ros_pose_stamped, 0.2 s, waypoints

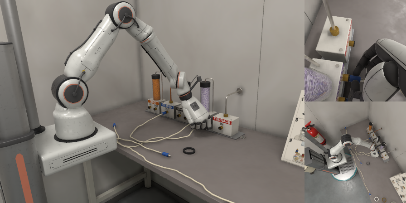R 687 -125 33, 45 30 -84, -14 -91 -40, 2, tips 20 48 155, 27 79 156, 9 64 89, -14 62 79, -31 60 72. Base. Camera -276 -924 549, 60 75 -29, 77 -64 -5
pose: {position: {x: 0.6873, y: -0.1252, z: 0.0326}, orientation: {x: -0.952, y: 0.115, z: -0.217, w: 0.182}}
gripper: {position: 0.0024}
thumb: {thumb_x: 0.0205, thumb_y: 0.0478, thumb_z: 0.1545}
index: {index_x: 0.0267, index_y: 0.0791, index_z: 0.1563}
middle: {middle_x: 0.0092, middle_y: 0.0639, middle_z: 0.0886}
ring: {ring_x: -0.0145, ring_y: 0.0618, ring_z: 0.0793}
little: {little_x: -0.0312, little_y: 0.0598, little_z: 0.0715}
base: {forward: 0.0000, left: 0.0000, turn_left: 0.000}

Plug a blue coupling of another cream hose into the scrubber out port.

pose: {position: {x: 0.6856, y: -0.1253, z: 0.0318}, orientation: {x: -0.952, y: 0.117, z: -0.217, w: 0.183}}
gripper: {position: 0.0042}
thumb: {thumb_x: 0.0205, thumb_y: 0.0459, thumb_z: 0.1545}
index: {index_x: 0.0267, index_y: 0.0805, index_z: 0.1562}
middle: {middle_x: 0.0092, middle_y: 0.0639, middle_z: 0.0887}
ring: {ring_x: -0.0147, ring_y: 0.0619, ring_z: 0.0790}
little: {little_x: -0.0305, little_y: 0.0598, little_z: 0.0718}
base: {forward: -0.0003, left: -0.0002, turn_left: 0.000}
